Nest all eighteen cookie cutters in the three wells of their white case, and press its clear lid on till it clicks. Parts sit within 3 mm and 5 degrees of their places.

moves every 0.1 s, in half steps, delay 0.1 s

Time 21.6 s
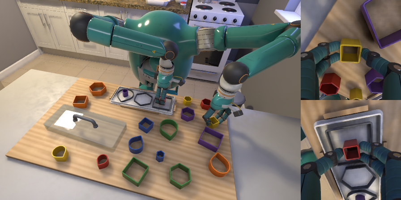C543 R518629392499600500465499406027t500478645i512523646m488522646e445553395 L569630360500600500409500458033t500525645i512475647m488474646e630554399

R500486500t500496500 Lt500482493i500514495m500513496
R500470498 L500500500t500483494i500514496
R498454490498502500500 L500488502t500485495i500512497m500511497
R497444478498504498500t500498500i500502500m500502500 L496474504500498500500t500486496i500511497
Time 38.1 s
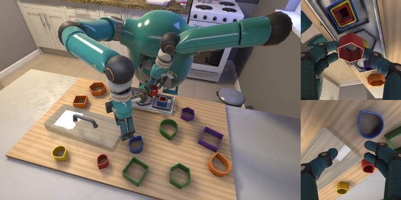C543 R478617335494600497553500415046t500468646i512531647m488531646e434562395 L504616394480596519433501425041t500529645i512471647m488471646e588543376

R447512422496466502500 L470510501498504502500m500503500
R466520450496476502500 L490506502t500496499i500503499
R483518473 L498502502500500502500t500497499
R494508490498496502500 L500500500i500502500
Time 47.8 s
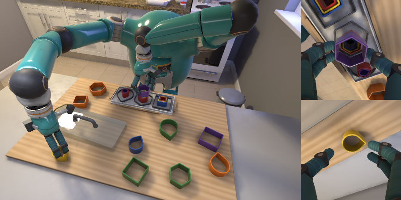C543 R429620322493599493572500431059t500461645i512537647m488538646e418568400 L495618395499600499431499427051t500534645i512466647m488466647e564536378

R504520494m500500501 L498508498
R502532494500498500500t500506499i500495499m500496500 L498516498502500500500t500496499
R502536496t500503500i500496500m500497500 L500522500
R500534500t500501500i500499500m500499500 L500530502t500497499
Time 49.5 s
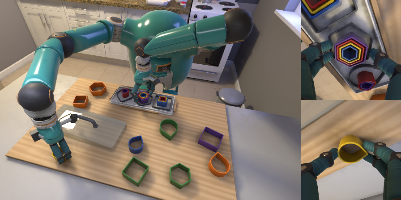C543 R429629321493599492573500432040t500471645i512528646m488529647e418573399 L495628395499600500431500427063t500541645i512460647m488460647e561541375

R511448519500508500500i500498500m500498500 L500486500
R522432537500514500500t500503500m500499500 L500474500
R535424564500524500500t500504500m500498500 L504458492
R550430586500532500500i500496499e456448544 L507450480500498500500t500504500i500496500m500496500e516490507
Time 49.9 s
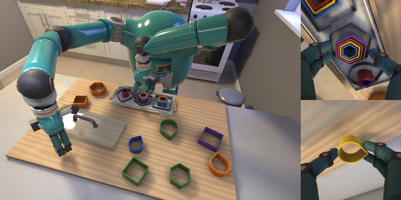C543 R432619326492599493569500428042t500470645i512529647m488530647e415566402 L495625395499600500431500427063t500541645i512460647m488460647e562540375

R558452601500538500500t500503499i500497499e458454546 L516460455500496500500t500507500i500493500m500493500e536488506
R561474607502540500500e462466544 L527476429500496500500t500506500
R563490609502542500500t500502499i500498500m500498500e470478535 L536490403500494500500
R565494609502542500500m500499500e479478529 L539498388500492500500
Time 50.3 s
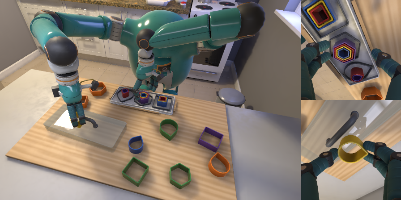C543 R443609347490599495548500412042t500470646i512529646m488530647e406557411 L498617386499600500433499426074t500546645i512455647m488455647e570538376

R563500611502542498500e485482523 L543500382500492500500
R563500611502542498500e491480520 L543500380500492498500
R563500611502542500500e499476514 L543500380500492498500
R565500609502542500500e508474506 L541500382498492500500
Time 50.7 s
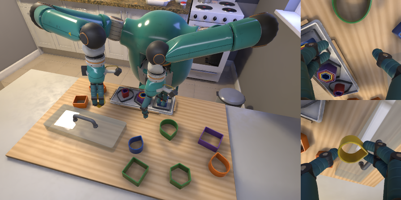C543 R456609371490599498518500402042t500470645i512529647m488530647e402552417 L508617360499600501438500422077t500547645i512454647m488454647e580544374

R563506607502540498500e512476503 L543502382498492500500
R560514601502538498500e516478497 L541500380498492500500
R548530582502532498500e519490489 L541500380498494500500
R537544560502522498500e517498485 L541500382498494500500
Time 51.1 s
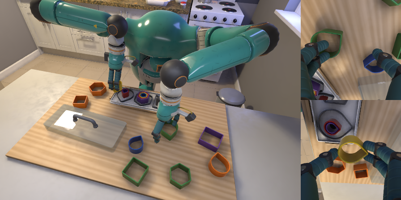C543 R469610395489599501488500401042t500470645i512529647m488530647e404547418 L517617334499600501442501418077t500547645i512454647m488454647e582549371

R521544533502512498500e511510484 L539506392498492500500
R509534512502506498500e505512488 L530508407498494500500
R502520502e500510494 L521512433498496498500
L510514458
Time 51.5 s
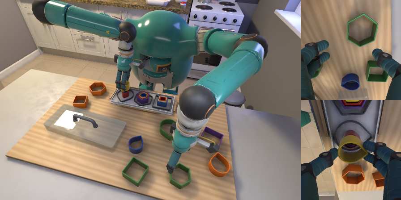C543 R474618403490599503477501403042t500470645i512529647m488530647e407548415 L526618311499600501446501416077t500547645i512454647m488454647e575557368

R500500500 L503510482
L500502494
hold
hold
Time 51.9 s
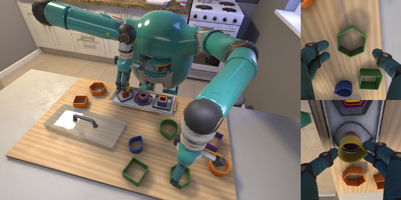C543 R474619404490599503477501403042t500470645i512529647m488530647e407548415 L528620306500600501447501415077t500547645i512454647m488454647e571560367

R500500500
hold
R500502500498496498500
R498506500498490494500
R496512500498490494500
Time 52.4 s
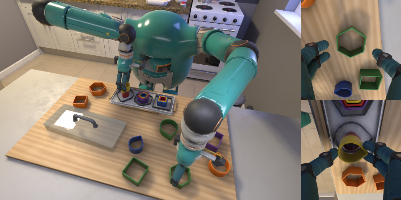C543 R474619403491600502479501402042t500470645i512529647m488530647e407548415 L528620305500600500447500415077t500547645i512454647m488454647e571560367

R496520500
R500526500
R502532498
R500532500 L500506500t500499500i500501500m500501500
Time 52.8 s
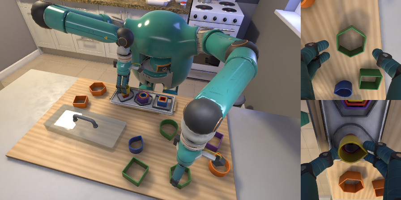C543 R474624403493600502483501402042t500470645i512529647m488530647e405551415 L528620306500600500447500415077t500547645i512454647m488454647e571560367

R500526500 L500516500
R500516500t500501500i500499500 L502528500t500497500i500502500m500502500
R500506500t500499500i500499500m500499500 L502538500t500490500i500507500m500507500
R500502500t500498500i500502500m500502500 L500538500t500495500i500505500m500505500
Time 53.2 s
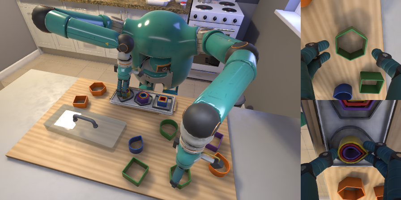C543 R474629403493600502482501402042t500470645i512529647m488530647e405554413 L528624305500600500447501415073t500545645i512455647m488455647e571561366

Rt500497500i500503500m500503500 L500530500t500494500i500505500m500505500
R500494500t500496500i500505500m500505500 L500520500t500485498i500512499m500512499
R500482500t500495500i500506500m500505500 Lt500497500i500503500m500503500
R500464496i500504500 Lt500501500
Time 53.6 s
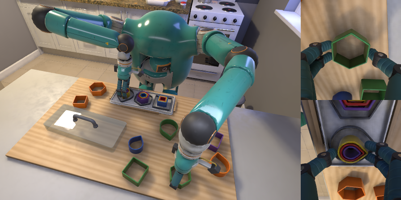C543 R474628403493600502483501402049t500466645i512533647m488533647e405554413 L528629305500600500447500415059t500537645i512461647m488461647e572564366

R500446490500504500500 L500504500m500502500
R501440470500516498500t500494500i500506500m500506500 L500496500i500502500
R500446444500528498500e508476506 L498480502
R502460418500540498500 L493460514
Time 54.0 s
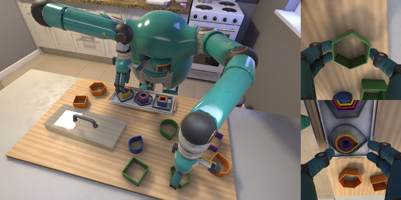C543 R474617399494600502475501403060t500461645i512538647m488538647e405550416 L528629306500600500447501415061t500539645i512461647m488461647e572564366

R505480396498552498500 L486444535498502502500t500494499i500504499m500504499
R503494382498558498500 L477442565500504500500t500490499i500506499m500507499
R503500378498560498500 L468456597500506500500t500489499i500507499m500507499
R503502378496562498500e546508464 L459476616500508500500t500491499
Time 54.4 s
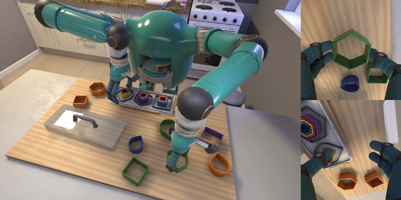C543 R475612375497600503440501420065t500458645i512541647m488541647e410549412 L524618316500600500445500416059t500538645i512462646m488462646e576556368

R503502378496562498500e554506462 L457490624502508500500t500493500i500505500m500505500e527460521
R505502386496556498500e558512462 L454498628502508500500t500495500i500504500m500504500e513466517
R504508398496550500500e556518464 L454502628502508500500t500496500i500503500m500503500e503472514
R502512420496540500500e547518472 L454502628502508500500t500497500i500502500m500502500e491472512
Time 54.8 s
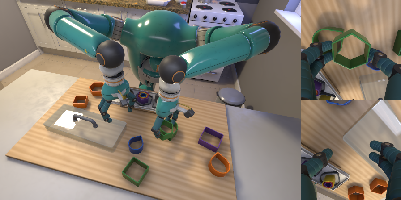C543 R476613350500600502412501453065t500458645i512541647m488541647e422552403 L514616343500600499440499420059t500538646i512462647m488462647e582547372

R500514446496528500500 L454500628502508500500e479472511
R501512472496514500500 L452500628502508500500t500498500e468472511
R500508490 L452502628502508500500t500497500
L455500622500508502500t500496499
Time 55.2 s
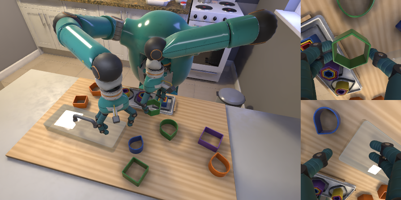C543 R476615340500600501405500470065t500458645i512541647m488541647e430555398 L504616371500600499435499424060t500539646i512462647m488462647e578541375

L461504612500508500500t500495499i500503500m500503500
L468508591502506500500
L477514559502504500500
L489512532t500497499
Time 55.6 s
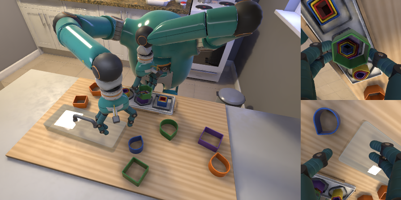C543 R476615340500600500405500469065t500458645i512541647m488541647e430555398 L496617393499600499432499427060t500538646i512461647m488461647e567537377

L495506512
Lt500497500
Lt500496500
Lt500495499i500504499m500504499
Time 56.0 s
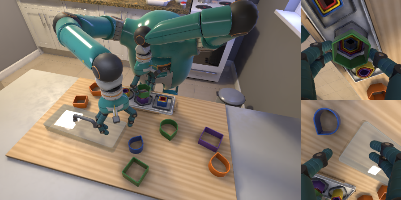C543 R477615340500600500405500469065t500458645i512541647m488541647e430555398 L495618395499600499431499427060t500539645i512462647m488462647e564536377

R506500496 L500502498502500500500t500494499
R516500491 L498506498t500495499
R537500484 L498512498502500498500t500496500i500503500m500503500
R557500474 L500520498e490504498
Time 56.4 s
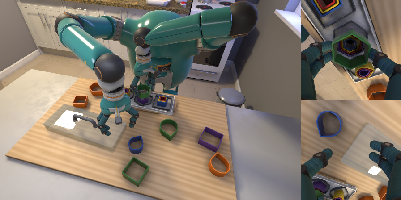C543 R479615338500600500405500469065t500458645i512541647m488541647e431555398 L495619395499600500431500427059t500538645i512462646m488462646e564537377

R563506473 L500528500e492506496
R555514476 L500534500e490512494
R535520484 L500532500e490514494
R516520491500500500500 L500524500
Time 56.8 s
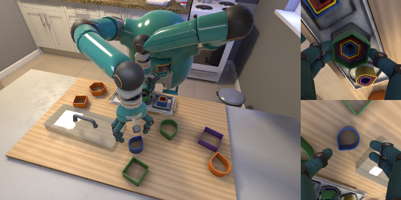C543 R491617333500600500405500469065t500458645i512541647m488541647e445559393 L495626395500600501431501427060t500539645i512462647m488462647e562539376

R504516498 L500516500t500498500i500502500m500502500
R500510500 Lt500500499i500501500m500501500
Lt500502500i500498500m500498500
Lt500503500i500497500m500497500
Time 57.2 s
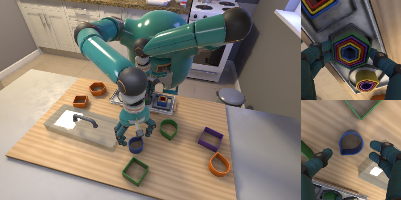C543 R492620332500600500405500469065t500458645i512541647m488541647e448561392 L495628395500600501431500427061t500540645i512461647m488461647e561541375

Lt500504500i500495500m500495500
Lt500505500i500495500m500495500
hold
hold
hold
